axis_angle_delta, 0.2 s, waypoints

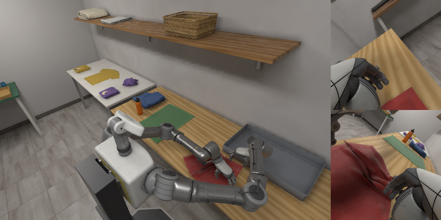R 649 -331 83, -1 6 -100, -3 100 6, 73, tips 11 7 134, 25 97 136, 6 94 136, -11 95 131. L 461 -334 83, -1 1 -100, -3 100 1, 71, tips 12 -8 134, 25 -95 136, 7 -94 135, -11 -95 132. Base. Camera -189 -608 1131, 54 61 -58, 70 -71 -9

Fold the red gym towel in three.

right position: 0.0 -0.1 -0.2; rotation: 0.98 -0.11 0.14 0.2; gripper: 6.7; thumb: 0.0 0.5 0.0; index: 0.0 -0.3 0.0; middle: 0.0 -0.2 0.0; ring: 0.0 0.0 0.0
left position: 0.0 -0.4 -0.1; rotation: -0.95 -0.27 -0.15 0.7; gripper: 6.8; thumb: 0.0 -0.1 0.0; index: 0.0 0.1 0.0; middle: 0.0 -0.1 0.0; ring: 0.0 0.1 0.0
base: 0.0 0.0 0.0
